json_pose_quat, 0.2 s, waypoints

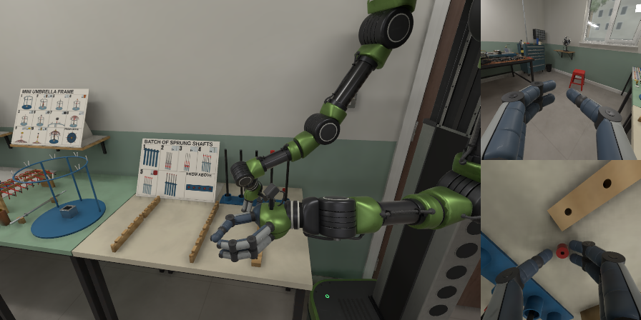R 523 -167 740, 0 -1 -100, 64 77 -1, 25, tips 0 -21 145, 12 21 146, -12 21 146. L 604 332 1045, 87 49 -8, 49 -87 -3, 16, tips 0 17 146, 12 -16 147, -12 -16 146. Base. Camera 562 679 1364, 1 -92 -40, -100 -1 -2
{"right": {"position": [0.523, -0.167, 0.740], "rotation": [0.000, -0.339, -0.941, 0.003], "gripper": 0.025, "thumb": [0.000, -0.021, 0.145], "index": [0.012, 0.021, 0.146], "middle": [-0.012, 0.021, 0.146]}, "left": {"position": [0.604, 0.332, 1.045], "rotation": [0.180, -0.714, -0.176, -0.653], "gripper": 0.016, "thumb": [0.000, 0.017, 0.146], "index": [0.012, -0.016, 0.147], "middle": [-0.012, -0.016, 0.146]}, "base": [0.000, 0.000, 0.000]}

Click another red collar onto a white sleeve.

{"right": {"position": [0.524, -0.167, 0.739], "gripper": 0.019, "thumb": [0.000, -0.018, 0.145], "index": [0.012, 0.017, 0.146], "middle": [-0.012, 0.017, 0.146]}, "left": {"middle": [-0.012, -0.015, 0.146]}}
